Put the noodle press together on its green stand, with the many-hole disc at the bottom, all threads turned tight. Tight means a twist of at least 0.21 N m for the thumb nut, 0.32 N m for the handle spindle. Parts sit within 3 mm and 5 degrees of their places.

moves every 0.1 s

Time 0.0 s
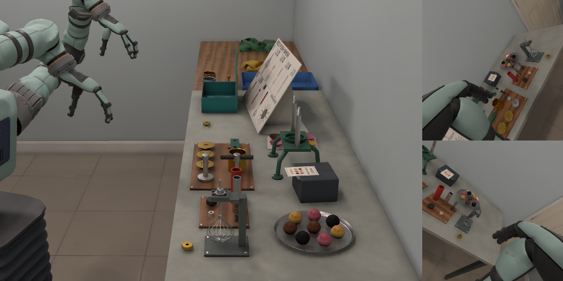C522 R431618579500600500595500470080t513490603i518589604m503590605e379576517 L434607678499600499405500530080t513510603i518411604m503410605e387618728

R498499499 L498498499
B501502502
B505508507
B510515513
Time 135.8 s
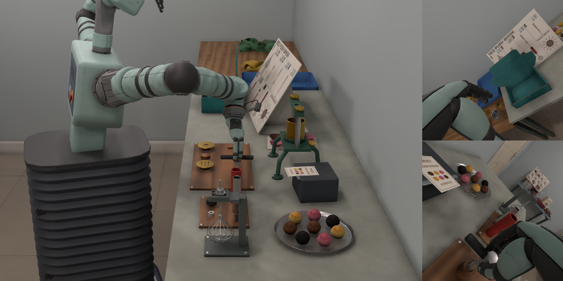C522 R522683663500600500498500400016t513526604i517554605m504555605e483612631 L441607851500600499404499472080t513510603i518411604m503410605e374618866

R499489499i500496499m500496499
R499479500500499499500
R500471501499496500500
R503466502499492500500t500507498i500495499
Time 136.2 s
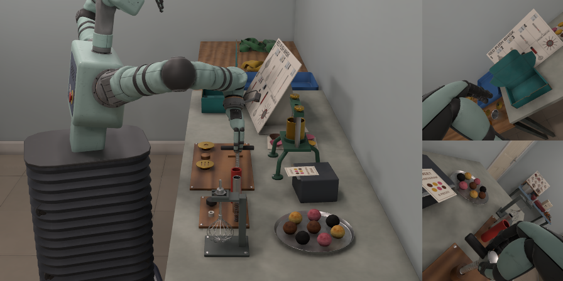C522 R523674663500600500503500400015t513526604i518554605m504554605e480609631 L441607850500600499404500472080t513510603i518411604m503410605e374618866

R508465506500488500500t500509498
R513466510500484500500t500510497i500494498m500495498
R517468512500482500500t500511497
R519469513500482500500t500511497i499493498m500494498
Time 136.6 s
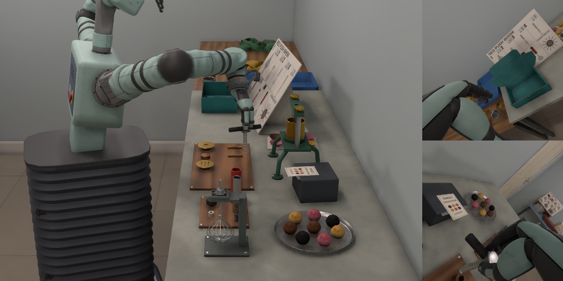C522 R530659668500600500527500404015t513526604i518553604m503554605e479604632 L441607851500600499404499472080t513510603i518411604m503410605e374618866

R520470514500482499500
R521472515500482499500
R522473515500482500500
R522473515500482500500
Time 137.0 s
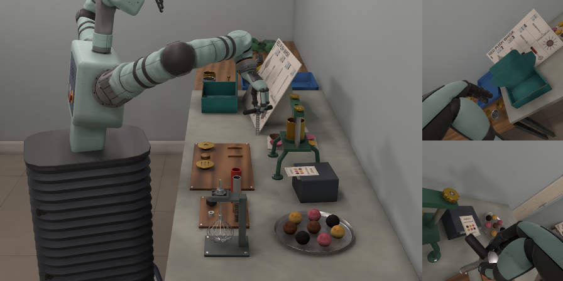C522 R540647675499600500553500415015t512526604i517553605m503554605e480600636 L441607851500600499404500472080t513510603i518411604m503410605e374618866

R522473516500482499500
R523475516500482499500
R524475516500482499500
R524476516500482499500
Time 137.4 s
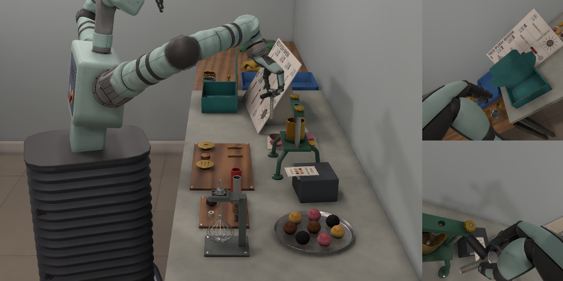C522 R550637683500600499574500433015t512526604i517553605m503554605e483597641 L441607851500600499404500472080t513510603i518411604m503410605e374618866

R524477516500482499500
R525479517500482499500
R526481518500482500500
R526484517500483500500
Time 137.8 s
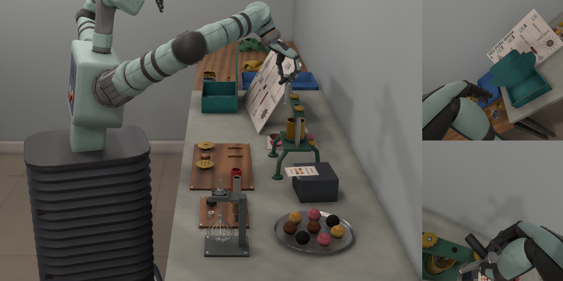C522 R562628691499600499590500456015t512526604i517553605m503554605e488595648 L441607851500600499404500472080t513510603i518411604m503410605e374618866

R523490515501486499500
R518497512501488499500
R511504507500491499500
R505508502500494499500
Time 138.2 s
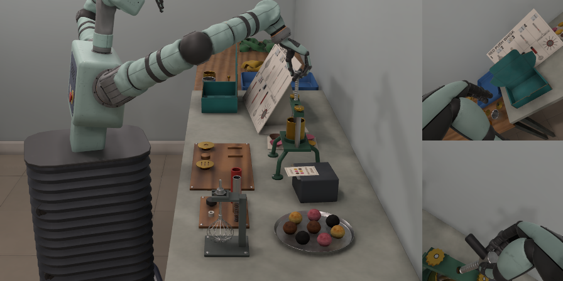C522 R569628696500600499596500471015t512526604i517553605m503554605e492597653 L441607851500600499404500472080t513510603i518411604m503410605e374618866

R501505500
R499500499501499500500
hold
hold
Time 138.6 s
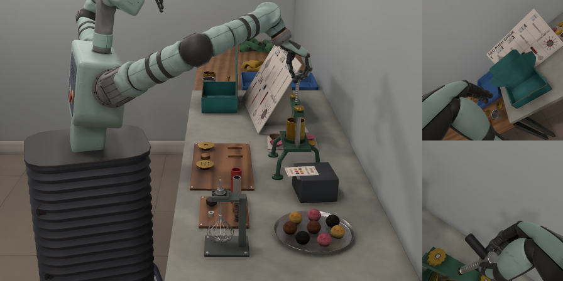C522 R570629696500600500596500473015t512526604i517553605m503554605e492598652 L441607851500600499404500472080t513510603i518411604m503410605e374618866

R499500500499500500500
R500502500498500500500
R500503499
R499502499
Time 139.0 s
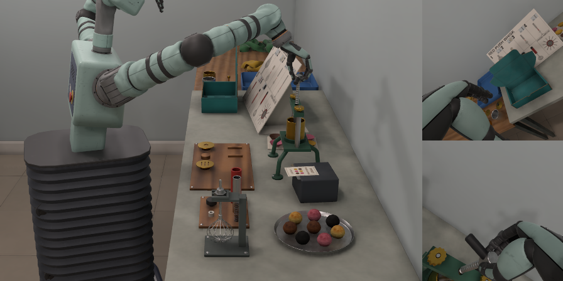C522 R570631696500600498596499473015t512526604i517553605m503554605e492598652 L441607851500600499404499472080t513510603i518411604m503410605e374618866

R498502499
R499503499t499511497
R499503499
R499502499
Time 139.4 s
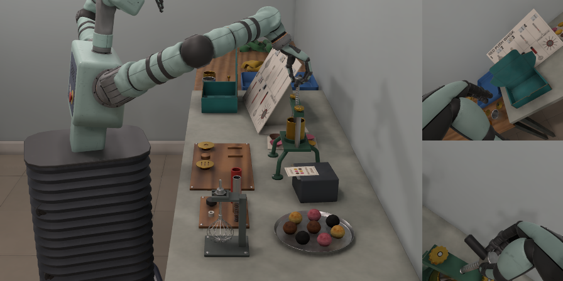C522 R570633696500600498596499473015t511526604i517552605m503554605e492599652 L441607851500600499404500472080t513510603i518411604m503410605e374618866

R499501499
R499500499
Ri500495499
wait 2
R500500499500519500500
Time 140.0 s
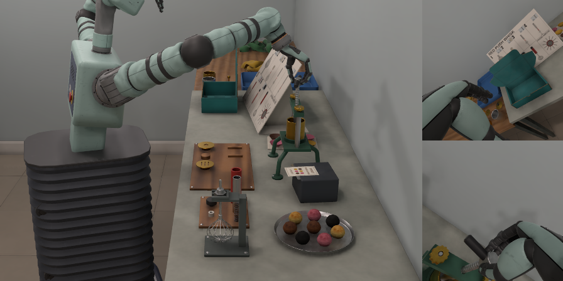C522 R570633696500600498596499473015t511525604i518552605m503554605e492599652 L441607851500600499404500472080t513510603i518411604m503410605e374618866

R500500498500539500500
R501500498500545500500t502512496
R501500498500543500500
R499499498500527500500t505513497i500497499
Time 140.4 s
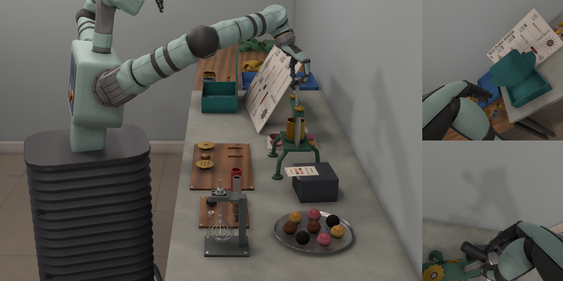C522 R571633696499600499563500422014t509526604i518551605m503554605e497596668 L441608851500600499404499472080t513510603i518411604m503410605e374618866

hold
hold
hold
R499500498t504509498i499497499m500495498
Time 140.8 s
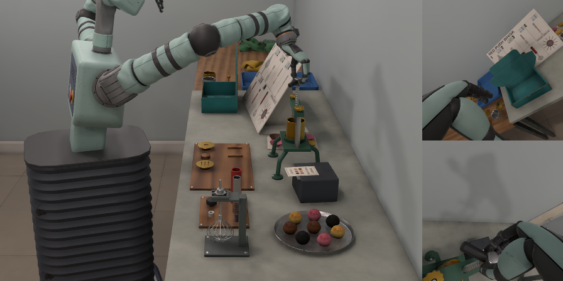C522 R570633696499600499556500417014t510526604i518552605m503555605e497595670 L441607851500600499404500472080t513510603i518411604m503410605e374618866

Rt501503499i500499499m500498499
Rt500499500i500501500m500501500
Rt500499500m500501500
Rt500498500i500502500m500502500
Rt500498500i500503500m500503500
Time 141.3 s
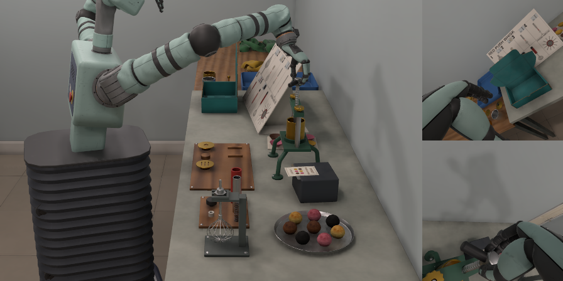C522 R570634696498600499556500417019t510523604i519553605m503557605e497595670 L441607851500600499404500472080t513510603i518411604m503410605e374618866

Rt500494500i500506500m500506500
Rt501494500i500506501m500504500
Rt502496500i499505501m500502500
hold
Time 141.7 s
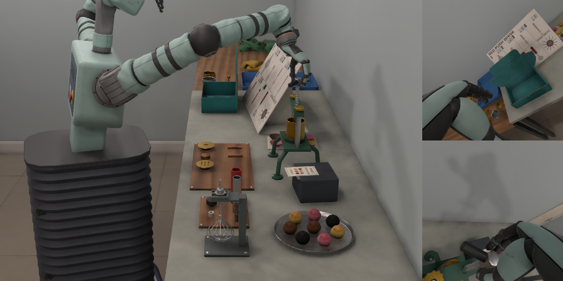C522 R570634695498600499556500417030t511518604i518560606m503561605e497595670 L441607851500600499404500472080t513510603i518411604m503410605e374618866

R499497499t502500500
R499492499
R499487499
R499486499
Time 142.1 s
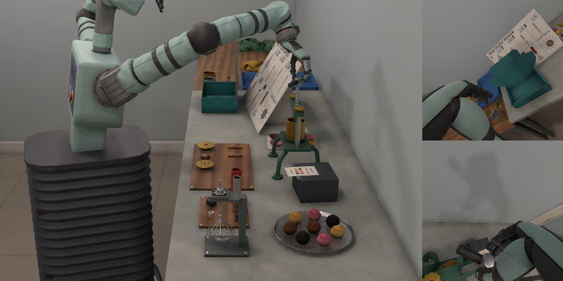C522 R570630695498600499556500417030t512518604i518560606m503561605e497594671 L441607851500600499404500472080t513510603i518411604m503410605e374618866

R498487499
R498491499
R499496499
hold
hold
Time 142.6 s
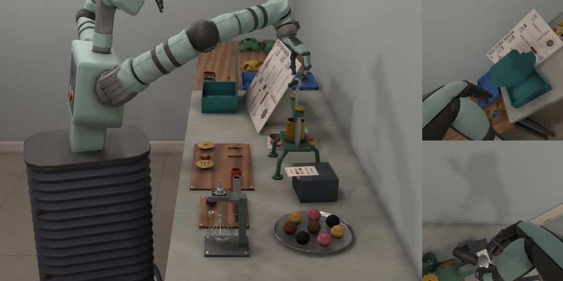C522 R570628696498600499557500417030t512518604i518560606m503561605e496593672 L441607851500600499404500472080t513510603i518411604m503410605e374618866

hold
hold
hold
R499499498
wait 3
R483499499500500499500t500505500i500494500m500494500
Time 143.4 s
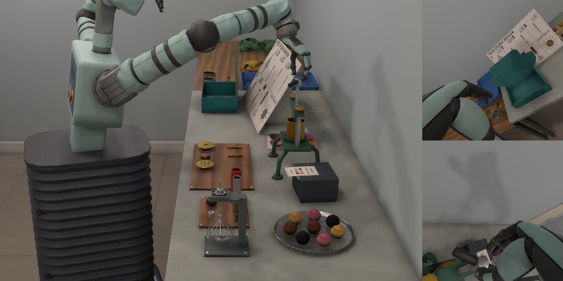C522 R570628695499600499556500417030t512518604i518560606m503561605e496593672 L441607851500600499404499472080t513510603i518411604m503410605e374618866

R470500501501501498500
R474503507i500493500m500494500
R486508513t500504500i500495499m500495499
R501513517t500504500m500496500
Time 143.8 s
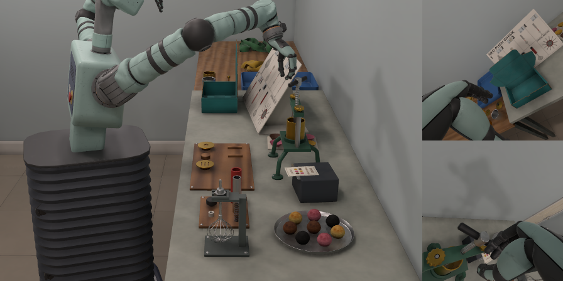C522 R561631700501600500556499417016t513524604i518552605m503553605e493591666 L440607850500600499404500472080t513510603i518411604m503410605e374618866

R514514517i500499500
R525508512i500497500m500499500e515517524
R530502504t501509497i500493498m501496498e515517527
R534503491t500501500i500501500m500506502
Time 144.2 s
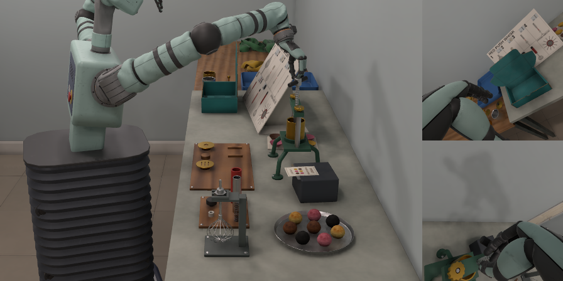C522 R571633705500600499555499417003t513530603i518547604m503544602e499596677 L440607851500600499404500472080t513510603i518411604m503410605e374618866

R531502479i500503501m500508503
R521502469i500504501m500511504
R508501463m500509503
R492499464m500507502
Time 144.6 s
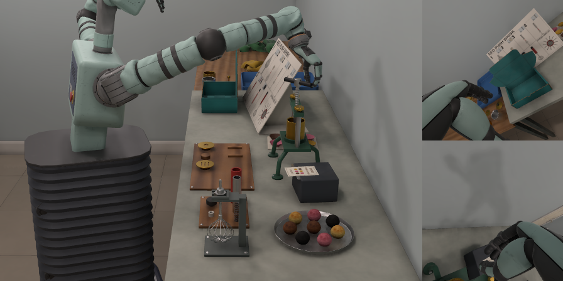C522 R579635692500600500556500417013t513527604i518551605m504554606e501600676 L442608851500600499404499472080t513510603i518411604m503410605e374618866

R480497469
R471497480
R465499491m500497499
R466500504t496499500m500496499
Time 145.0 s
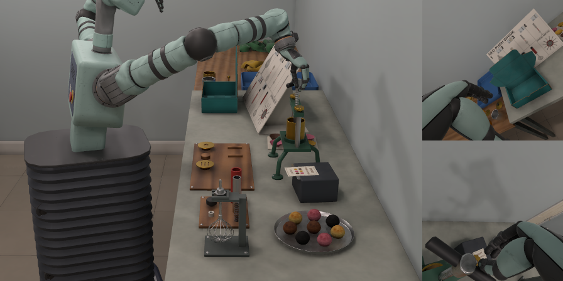C522 R567635685501600500556499417011t515530604i518551605m503555606e494596660 L441607851500600499404500472080t513510603i518411604m503410605e374618866

R470500516t496497501m500496499
R480500526t496496501
R491500533
R504500533t499496501
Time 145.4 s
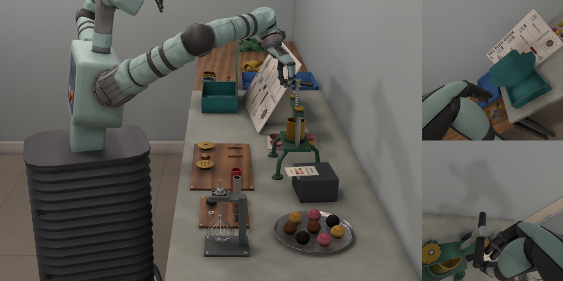C522 R560635697500600500556499417011t510528604i518551605m503552605e493593662 L441607850500600499404500472080t513510603i518411604m503410605e374618866

R516499529t500496501
R525499520t501496501
R532501509t502500500
R536502494
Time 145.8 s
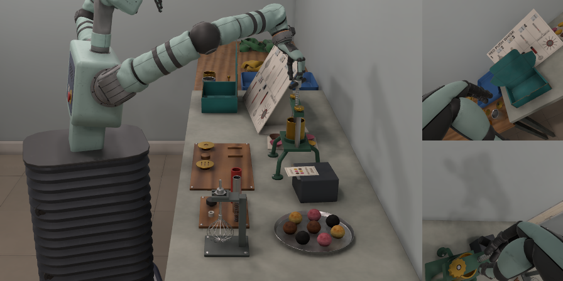C522 R571635705500600499555500417010t512525605i517550605m503547603e499596677 L440607851500600499404500472080t513510603i518411604m503410605e374618866

R534504480t501502499m500506502
R524503469m500507503
R510501462m500508503
R494498462
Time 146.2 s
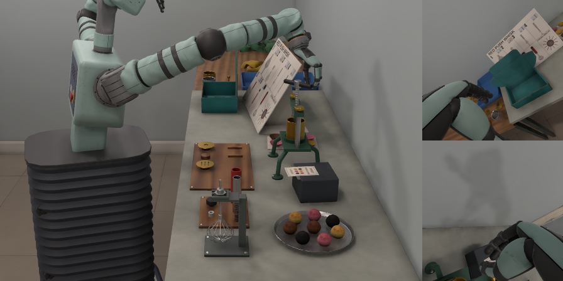C522 R580636692500600500556500417012t512527604i518551605m504553606e501600676 L442607851500600499404499472080t513510603i518411604m503410605e374618866

R481497468m500504501e490498461
R471498479e487496462
R467499489m500499499
R467500502m500497499
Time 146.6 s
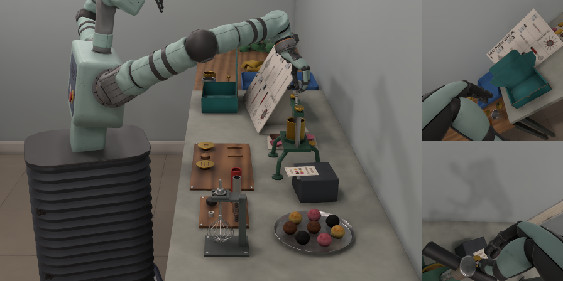C522 R568636685501600500556499417011t515530604i518551605m504555606e495597660 L441607851500600499404499472080t513510603i518411604m503410605e374618866

R469501514t496497501m500497499
R478500525m500497499
R489499532t498495501
R503500534
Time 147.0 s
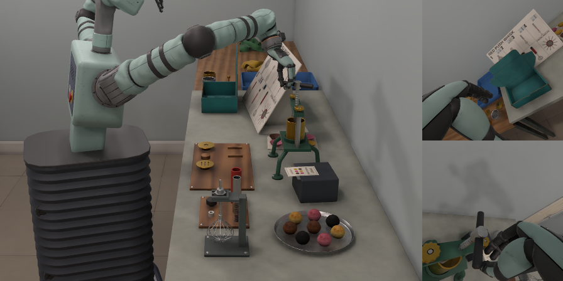C522 R560636696501600499556499417011t511528604i518551605m504552605e494594661 L441607850500600499404500472080t513510603i518411604m503410605e374618866

R515500531t500496501
R524500521t501497501
R531500510t502500500
R535502495t502502500
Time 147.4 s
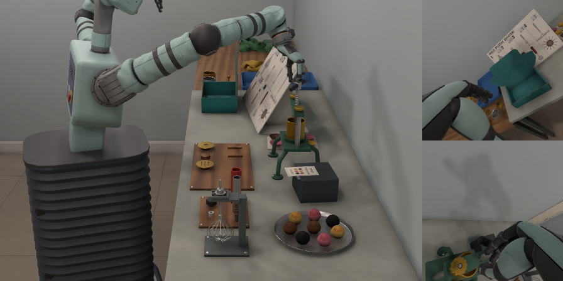C522 R570636705500600499555499417010t512525605i517550605m503547603e499597676 L440607851500600499404500472080t513510603i518411604m503410605e374618866

R534503482m500506503
R525503470m500508503
R513501463m500509503
R496499463
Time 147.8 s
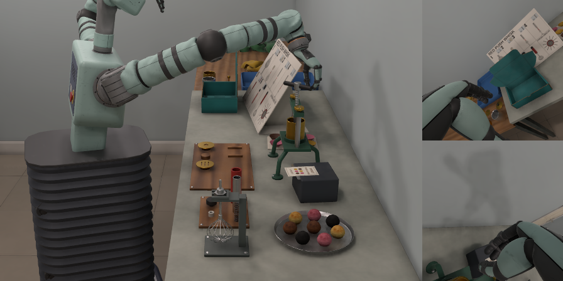C522 R580638693499600500556500417012t513527605i518551605m504553606e501601676 L442607851500600499404499472080t513510603i518411604m503410605e374618866

R482498467m500505501
R472497476m500502501
R467499487m500499500
R466500501t496500499m500497499
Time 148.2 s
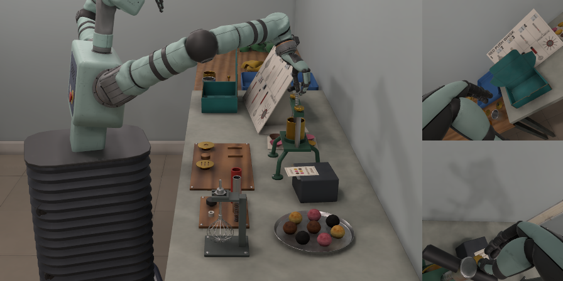C522 R568638685501600500556499417011t516530604i518551605m504555607e495597660 L441607851500600499404500472080t513510603i518411604m503410605e374618866

R469500513t495498500m500496499e493496490
R478500524t495496500m500497499e501499504
R488500531t497495501
R501500533t498494501
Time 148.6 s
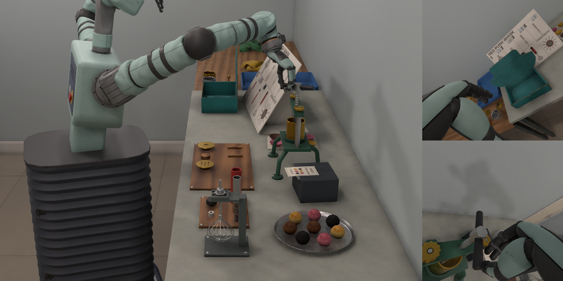C522 R560638696500600500556499417010t510529604i518551605m504552605e494595660 L441607850500600499404500472080t513510603i518411604m503410605e374618866

R513499531t500495501
R523500522t501496501
R531501512t502500500
R535501498
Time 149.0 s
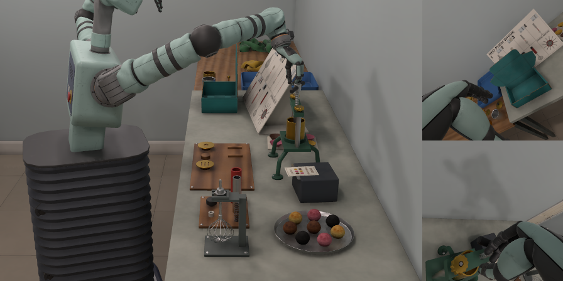C522 R570637705500600499555500417010t511525604i517550605m503547604e499597675 L440607851500600499404500472080t513510603i518411604m503410605e374618866

R535504484t502502500m500506502
R527503471m500508503
R514502464m500508503
R497499462m500507502
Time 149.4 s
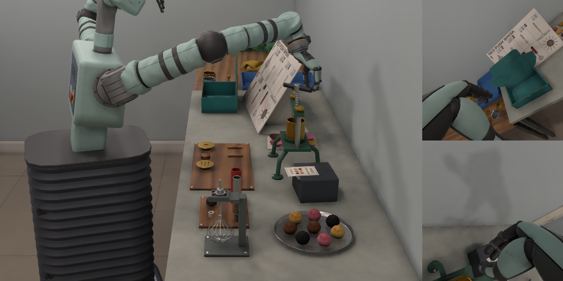C522 R580639694499600500556500417012t513527605i518551605m504552606e502602676 L442608851500600499404499472080t513510603i518411604m503410605e374618866

R484497466
R474497475
R468499486
R466500499t496500500m500497499
